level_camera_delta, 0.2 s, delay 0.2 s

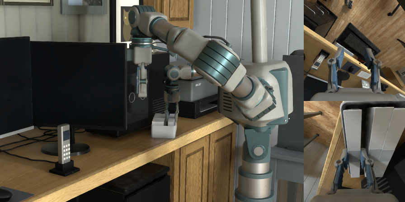R 99 508 2209, 1 100 7, -100 1 8, 26. L -28 244 1411, 0 100 0, 10 0 -99, 50. Base. Camera 1405, 0 19 98, 100 -1 0

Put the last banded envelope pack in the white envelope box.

R500503500500500500510 L500500500500500500500 B500500500
